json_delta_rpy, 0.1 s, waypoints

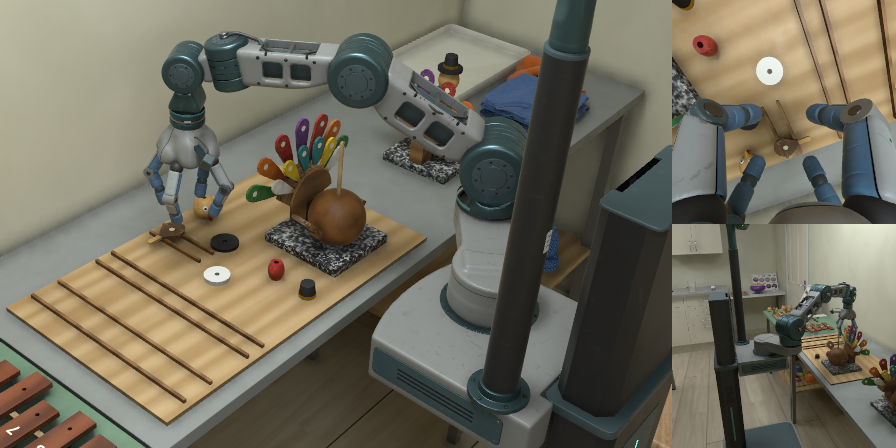R 608 134 133, 0 2 -100, 93 37 0, 76, tips 0 -47 157, 48 0 158, 0 47 157, -47 0 158. Base. Camera -515 1151 1114, 51 -66 -56, -76 -64 6

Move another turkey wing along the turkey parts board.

{"arm": {"position": {"x": 34.6, "y": -10.1, "z": -20.0}, "rotation": {"roll": -0.5, "pitch": -0.2, "yaw": -20.0}, "thumb": {"thumb_x": 0.0, "thumb_y": -0.7, "thumb_z": 0.0}, "index": {"index_x": 0.6, "index_y": 0.0, "index_z": 0.1}, "middle": {"middle_x": 0.0, "middle_y": 0.5, "middle_z": 0.0}, "ring": {"ring_x": 0.2, "ring_y": 0.0, "ring_z": 0.1}}}
